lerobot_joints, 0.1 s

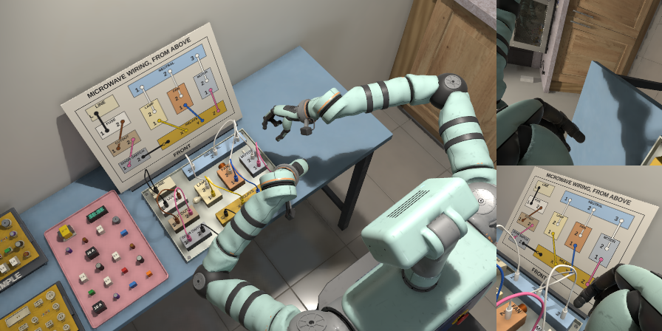R joints 91 57 -73 103 77 -51 90, 577 -35 186, 4 48 -88, 97 18 15, 23, tips 13 15 105, 13 64 106, 5 37 62. L joints 64 32 -32 123 90 -104 17, 449 4 188, 49 0 -87, -4 100 -2, 22, tips 13 -16 104, 13 -63 105, 5 -37 62. Torso joints 233. Base. Camera 8 369 1289, 42 -23 -88, -58 -81 -6
{"right_j1.pos": 90.8, "right_j2.pos": 56.8, "right_j3.pos": -73.1, "right_j4.pos": 102.8, "right_j5.pos": 76.8, "right_j6.pos": -50.6, "right_j7.pos": 89.7, "right_grip.pos": 28, "right_thumb_x.pos": 12.9, "right_thumb_y.pos": 15.1, "right_thumb_z.pos": 104.9, "right_index_x.pos": 13.0, "right_index_y.pos": 63.9, "right_index_z.pos": 105.6, "right_middle_x.pos": 5.2, "right_middle_y.pos": 36.7, "right_middle_z.pos": 62.1, "left_j1.pos": 64.3, "left_j2.pos": 32.3, "left_j3.pos": -32.4, "left_j4.pos": 123.3, "left_j5.pos": 90.0, "left_j6.pos": -104.5, "left_j7.pos": 16.7, "left_grip.pos": 27, "left_thumb_x.pos": 13.0, "left_thumb_y.pos": -15.6, "left_thumb_z.pos": 104.1, "left_index_x.pos": 13.2, "left_index_y.pos": -63.0, "left_index_z.pos": 105.1, "left_middle_x.pos": 4.8, "left_middle_y.pos": -36.7, "left_middle_z.pos": 62.5, "t1.pos": 233.5, "forward.pos": 0.0, "left.pos": 0.0, "turn_left.pos": 0.0}

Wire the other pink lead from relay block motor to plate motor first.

{"right_j1.pos": 92.7, "right_j2.pos": 57.3, "right_j3.pos": -73.8, "right_j4.pos": 102.6, "right_j5.pos": 80.2, "right_j6.pos": -50.7, "right_j7.pos": 79.3, "right_grip.pos": 29, "right_thumb_x.pos": 13.0, "right_thumb_y.pos": 15.3, "right_thumb_z.pos": 104.9, "right_index_x.pos": 13.1, "right_index_y.pos": 63.4, "right_index_z.pos": 105.5, "right_middle_x.pos": 5.2, "right_middle_y.pos": 36.6, "right_middle_z.pos": 62.1, "left_j1.pos": 67.4, "left_j2.pos": 33.2, "left_j3.pos": -33.0, "left_j4.pos": 121.1, "left_j5.pos": 97.1, "left_j6.pos": -105.2, "left_j7.pos": 20.5, "left_grip.pos": 27, "left_thumb_x.pos": 13.1, "left_thumb_y.pos": -15.3, "left_thumb_z.pos": 104.1, "left_index_x.pos": 13.2, "left_index_y.pos": -63.1, "left_index_z.pos": 105.1, "left_middle_x.pos": 5.2, "left_middle_y.pos": -36.8, "left_middle_z.pos": 62.2, "t1.pos": 233.5, "forward.pos": 0.0, "left.pos": 0.2, "turn_left.pos": 0.0}
